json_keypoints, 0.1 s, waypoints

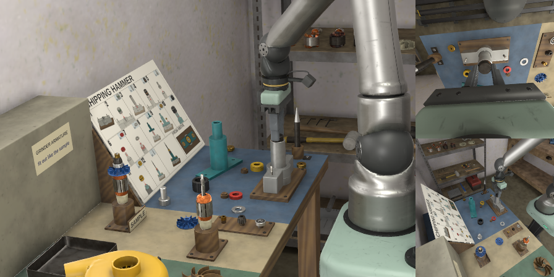R 336 -228 144, 0 1 -100, 0 100 1, 29. Camera -136 1357 757, 36 -86 -35, -93 -36 -7
{"arm": {"points": [335.5, -229.1, 264.4, 335.6, -252.8, 144.2, 335.7, -204.0, 144.5]}}

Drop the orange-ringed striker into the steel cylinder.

{"arm": {"points": [335.5, -229.0, 260.6, 335.7, -238.5, 140.5, 335.7, -218.2, 140.6]}}
